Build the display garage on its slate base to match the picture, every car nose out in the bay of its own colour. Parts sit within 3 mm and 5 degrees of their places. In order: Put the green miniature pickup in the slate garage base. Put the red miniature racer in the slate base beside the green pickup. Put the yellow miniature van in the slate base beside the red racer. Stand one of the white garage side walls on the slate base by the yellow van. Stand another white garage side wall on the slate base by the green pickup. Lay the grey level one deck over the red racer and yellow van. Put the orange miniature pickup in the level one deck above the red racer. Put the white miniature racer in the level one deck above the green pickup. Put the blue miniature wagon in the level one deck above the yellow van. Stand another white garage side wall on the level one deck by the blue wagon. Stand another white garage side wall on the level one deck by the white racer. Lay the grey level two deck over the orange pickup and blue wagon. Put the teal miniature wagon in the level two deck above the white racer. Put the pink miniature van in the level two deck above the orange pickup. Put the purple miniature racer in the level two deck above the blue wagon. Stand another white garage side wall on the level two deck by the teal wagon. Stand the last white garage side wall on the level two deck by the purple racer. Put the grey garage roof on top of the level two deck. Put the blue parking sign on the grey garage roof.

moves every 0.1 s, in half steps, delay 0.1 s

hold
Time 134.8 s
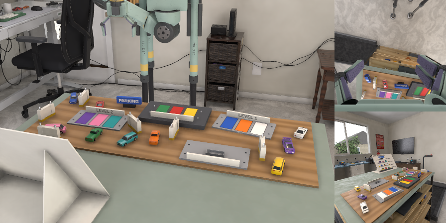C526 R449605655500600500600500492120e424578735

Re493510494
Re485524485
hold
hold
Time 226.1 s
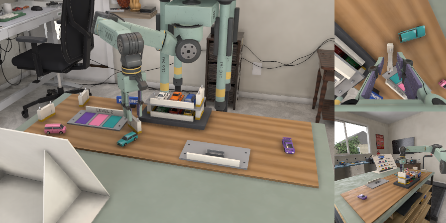C526 R472644536500600500416500446032e439586620

R500520500
R500510500
R500504500
hold
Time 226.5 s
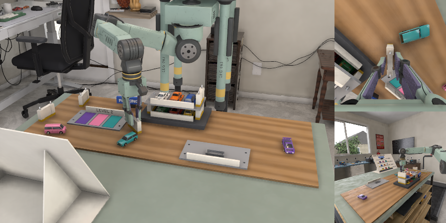C526 R472647536500600500416500446014e439587620

hold
R501482502
R502460504500502500500
R507434512500512500500
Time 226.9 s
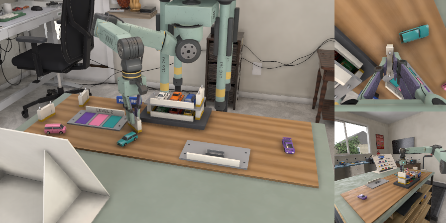C526 R472643536500600500416500446013e439585620

R513420525500522500500
R522414545500538500500e508466534
R531418561500552500500e506474543
R538434575502562499500e508472553
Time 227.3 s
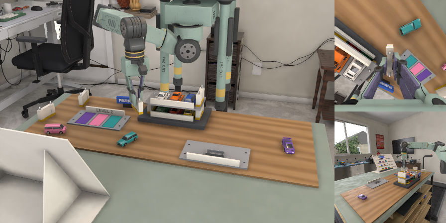C526 R477626544499600499405499468013e441578627

R543450582502570499500e505482555
R541474578502568499500e505488555
R536494572501562497500e501500548
R526510554501548497500e496514535
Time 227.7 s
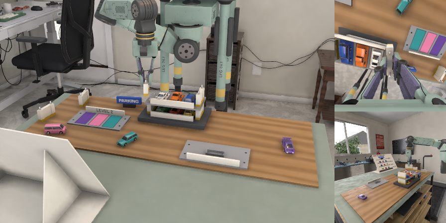C526 R485620560499600499401499514013e442575638

R519520538502532499500e492518521
R511526519502516499500
R505524507502506499500
R501514502
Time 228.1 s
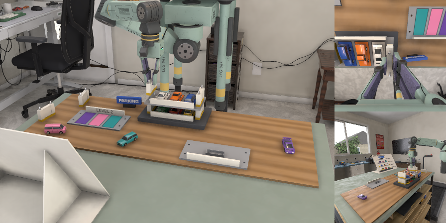C526 R487624565500600500404500529013e441577641

hold
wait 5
R500502500
R498506501
R498508501
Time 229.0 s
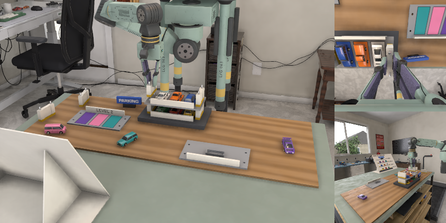C526 R487625565500600500404500529013e441578642

R498510501
R500512500
R500510500
R501508502
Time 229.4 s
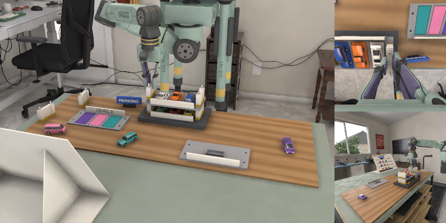C526 R487627565500600500404500529013e441579642

R501508502
R500508500
hold
R500502500
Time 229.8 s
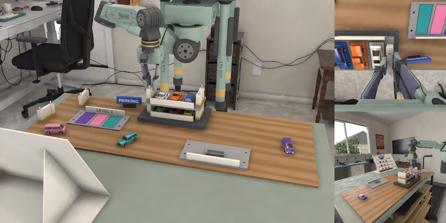C526 R487629566500600500404500529013e440580642

hold
hold
R500502500500500500510
R500502500500500500509
hold
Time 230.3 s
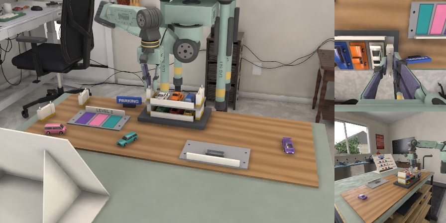C526 R487629566500600500404500529016e440580642

hold
hold
hold
R500486500
R500472500
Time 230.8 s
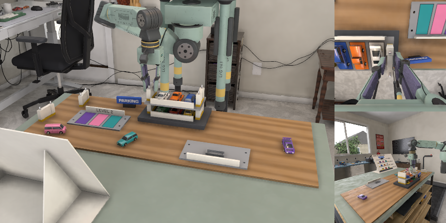C526 R487628566500600500404500529022e440579642

R500460500
R497458499500504500500
R487462499500514500500
R474474501500526500500e506490515
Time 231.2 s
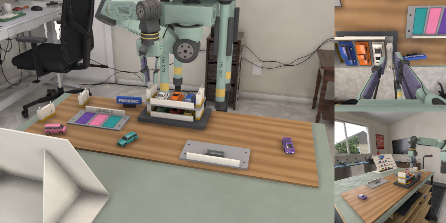C526 R487621565500600500405500531022e442577642

R454490501500544500500e494516516
R439504501500560500500e495518524
R424522501500574500500e504506538
R416534502500584500500e510494543
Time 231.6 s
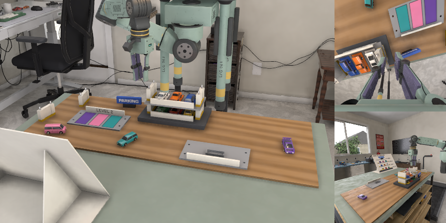C526 R474620566500600500426500567022e442578648

R413546501500588500500e511494539
R412554499501588502500e505504531
R415556500499586503500e493530518
R417556500499584503500e489534516
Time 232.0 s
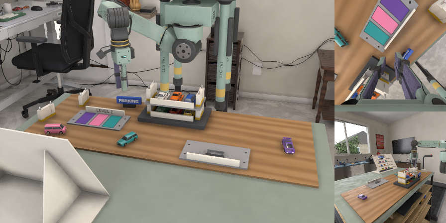C526 R457630566500600500479500598022e442580654

R426552500498574501500
R437546501500562500500
R457530502501544502500
R474516501499526503500
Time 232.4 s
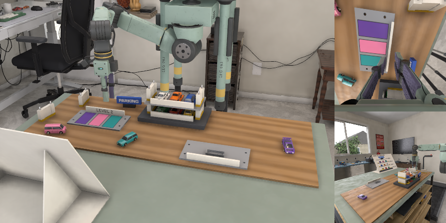C526 R444640566501600501523499597022e442583656

R488506499499512503500
hold
R500500500500500500500
hold
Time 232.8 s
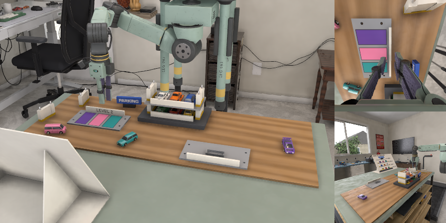C526 R442641566500600500529500596022e442582656

hold
R502512499
R502526499
R500538500
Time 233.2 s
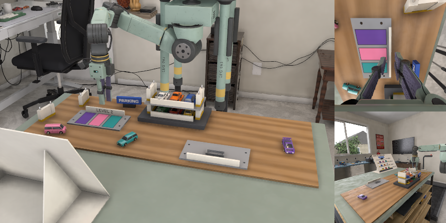C526 R442642566500600500529500596022e442583656

R499540498
R501538497
R500532500500500500478
R501520502
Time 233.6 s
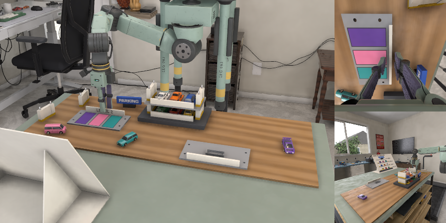C526 R442650565500600500528500596022e440586656

R500510500
hold
hold
hold
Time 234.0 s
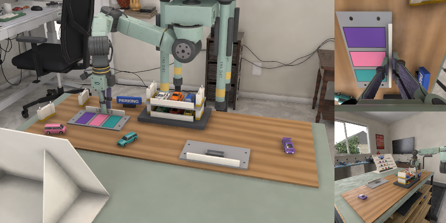C526 R442652565500600500529500596006e440587656

R498482501
R498464501
R500438500
R504422498500498500500
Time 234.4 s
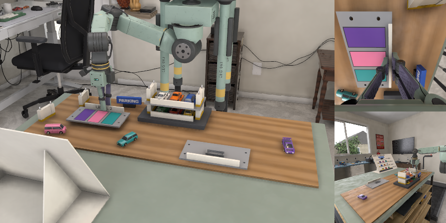C526 R442645566500600500529500596006e441584656

R510408498500488500500
R517402495500476500500e509472490
R529406492500458500500
R540416487500442500500
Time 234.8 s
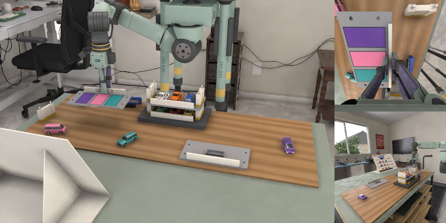C526 R445626565500600500512500599006e443578654

R551432482500428500500
R557452481500420500500
R563474479500412500500
R562492481500412500500
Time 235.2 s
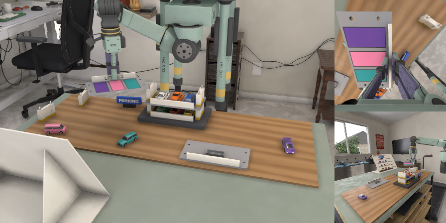C526 R455616562500600500465500593006e443577649

R562500481500412500500
R562502481499412498500
R564502481499410498500e494508457
R563502479500412500500e498498457
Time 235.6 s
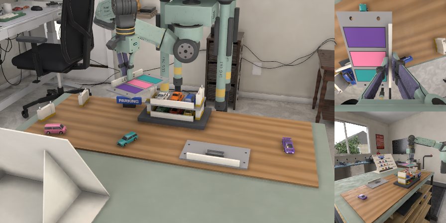C526 R468616558500600500416500554006e440581640

R561500480500412500500e498506451
R564502481499412498500e496514447
R562502481501412497500e504496455
R564502481499412498500e507496451
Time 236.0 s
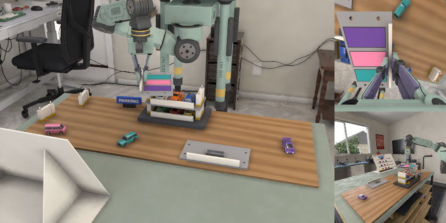C526 R483616553500600500401500486006e440582628

R564502481500410500500e505510441
R563502479499412498500e510498448
R559502480501414497500e512494449
R560500482499416498500e510506443
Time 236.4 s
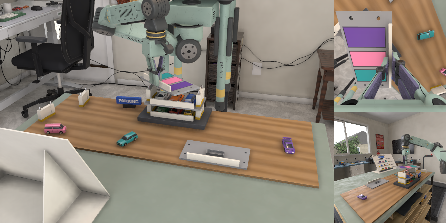C526 R494617549500600500424500435006e441582619

R550500484500428500500e508516444
R540500487500442500500e511502460
R529500492501460497500e513488479
R517498495499476498500e509482496
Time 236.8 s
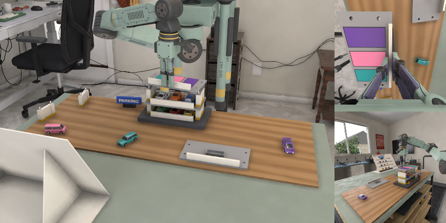C526 R505617546500600500465500406006e444581608

R507500497499488498500e504490500
hold
hold
hold
hold
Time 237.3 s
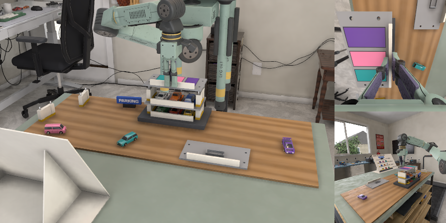C526 R505617546500600500470500405006e444580608

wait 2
R499502503
R499506503501498502500
R499510503
R500512500
R500514500
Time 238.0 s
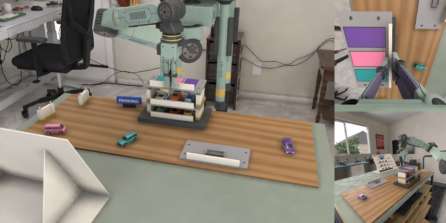C526 R505619546500600500471500404006e444581608

R500514500
R500512500
R500510500
R500506500
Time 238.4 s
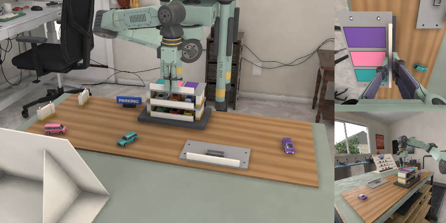C526 R505622546499600500471500404006e443582608

R500504500
R500502500
hold
hold
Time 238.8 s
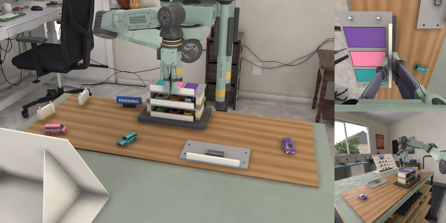C526 R505622546500600500471500404006e443583608

R500500500500500500510
R500500500500500500509
hold
hold
hold
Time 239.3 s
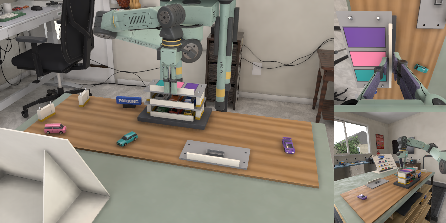C526 R505622546500600500471500404015e443583608

hold
R500484500
R500470500500500500532
R500458500
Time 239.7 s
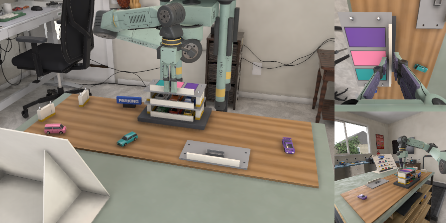C526 R505619546500600500471500404016e444581608

R497460499500498500500
R490472491500490500500
R476490480500478500500
R455502463500462500500e499512492
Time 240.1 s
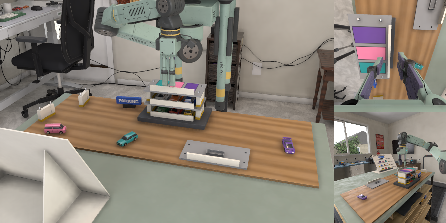C526 R503614544500600500478500402046e444581607

R438508449500446500500e498508496
R423526435500432500500e498508496
R411548428500422500500e495524489
R408572425499420503500e494528487
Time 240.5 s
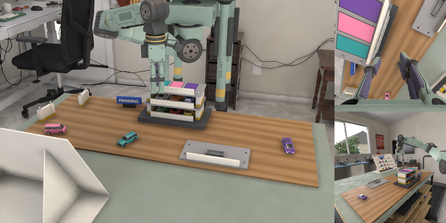C526 R488619532501600501523500403047e444584606

R407590423498420501500e494538481
R420592433498430501500e492552477
R434586444498440501500e492560477
R452564460496458502500e495542485
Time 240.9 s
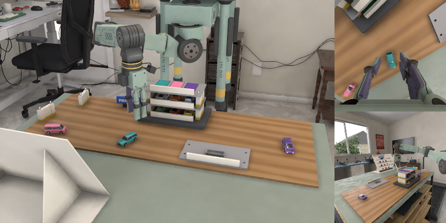C526 R473634519501600501564500423047e443590602

R472538475496474502500
R489516490497488503500
R496506495499496503500
hold
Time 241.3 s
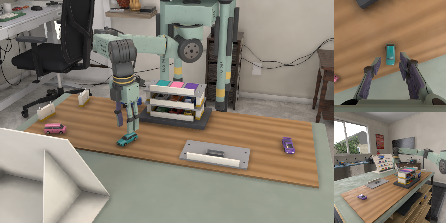C526 R468642515500600500576500435047e442597600

hold
hold
R500510500
R500524500
R500536500
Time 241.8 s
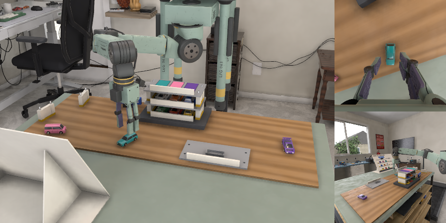C526 R468644515500600500576500435047e442598600

R500542500
R502540499
R502530499500500500476
R500518500
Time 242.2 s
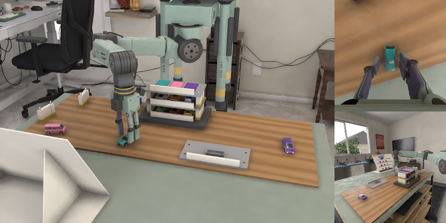C526 R468651514500600500576500435047e441601600

R500510500
R500504500
R500502500
hold
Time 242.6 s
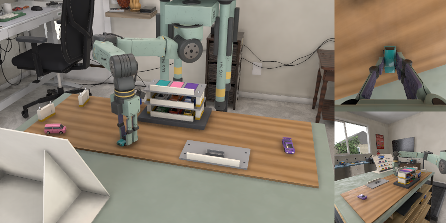C526 R468653514500600500576500435029e441602600

hold
R501486502
R502472504500504500490
R506456508500514500500
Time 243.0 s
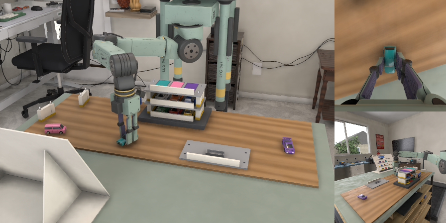C526 R468651515500600500576500435029e441602600

R509448516500528500500
R517438528500546500500
R521436539500560500500
R527434547500574500500
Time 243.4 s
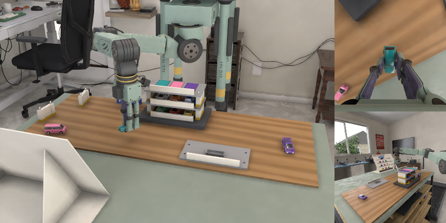C526 R471638520499600500553500415028e441593604

R530434552501582497500
R530436552501582497500
R532436552502584499500
R532440552502584499500
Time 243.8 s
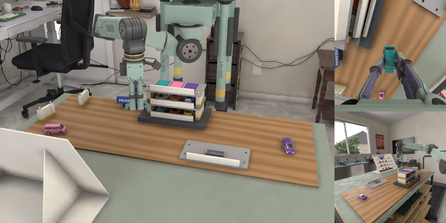C526 R477625531499600500497500400028e442582612

R532446552502584499500
R530452552499586498500e513452545
R532462552500584500500e506472539
R532472552502584499500e497496528
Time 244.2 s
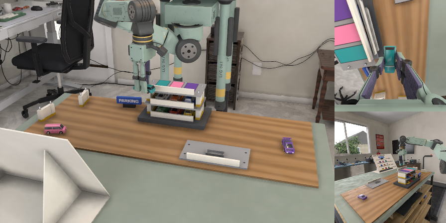C526 R484615541499600499441499419028e444573621

R532482552502584499500e498496529
R529492551501584497500e497498532
R531498554499584498500e501492537
R530502552500584500500e497500532
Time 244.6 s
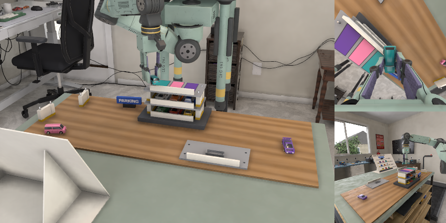C526 R489613551500600500409500460028e444572626

R529504551502582499500e500496530
R526508543502572499500e494508522
R520512535502558499500e495506519
R516516526502542499500e497502519
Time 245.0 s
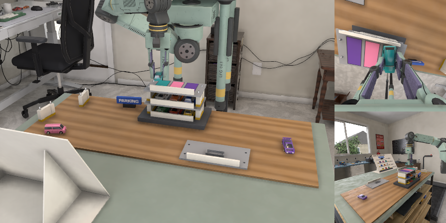C526 R495614561499600500401499512028e444572632

R510514517500528500500
R505508507500514500500
hold
hold
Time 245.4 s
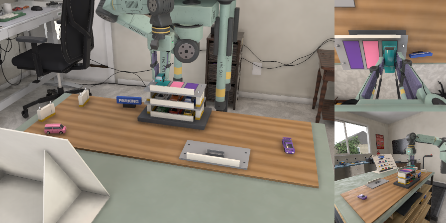C526 R497616564500600500405500530028e444571635

R500500500
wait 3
R500508500
R500518500500498500500
R500524500
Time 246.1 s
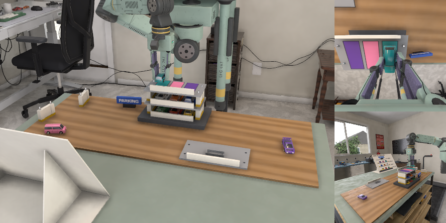C526 R497617564500600500404500529028e444572635

R500522500
R501518502
R500510500
hold
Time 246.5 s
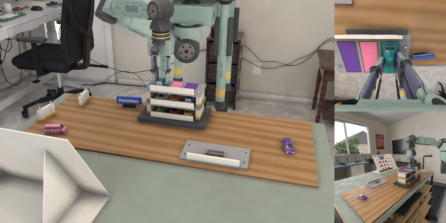C526 R497621564500600501404500529028e443573635

R498500501500500500510
hold
R500500500
hold
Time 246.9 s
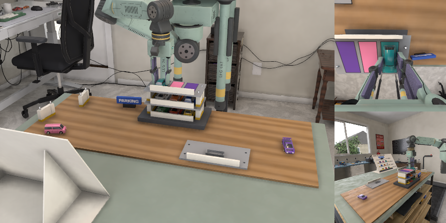C526 R496622564500600500404500529035e443574635

hold
hold
R500486500
R500470500500500500509
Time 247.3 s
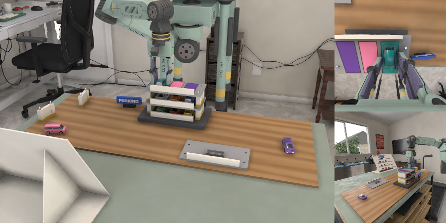C526 R497621564500600501404500529039e443573635

R500458500
R497460499e497504493
R482474495500506500500e487524486
R467490489500514500500e487526495
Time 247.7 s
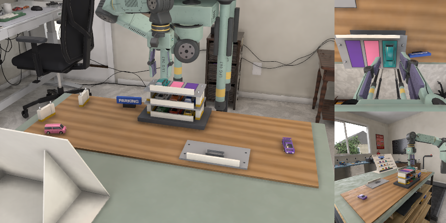C526 R495613563500600500405500530048e443574634

R438502479500524500500
R415508472500534500500
R390516463500542500500
R377524460500548500500
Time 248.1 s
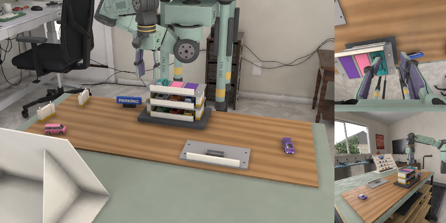C526 R479615558501600500414500550048e441577637

R370534459501550502500
R370542457499552503500
R367548456499552503500
R369552455499552503500
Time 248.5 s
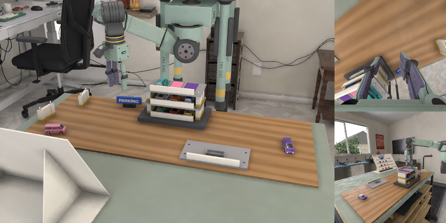C526 R452623549501600501437500578048e440580636

R367554456499552503500
R367554456499552503500
R370552457497552503500
R373548455497550503500
